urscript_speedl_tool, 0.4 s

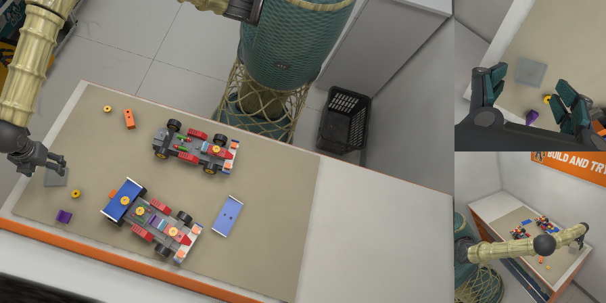R -472 983 353, 0 100 1, 100 0 6, 86. Base. Camera 1083, 10 91 41, 99 -11 0

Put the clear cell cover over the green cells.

speedl(in_tool([-0.001, -0.002, 0.009, 0.00, 0.00, 0.00]), a=5)
rq_move(60)
set_base([0.000, 0.000, 0.000])
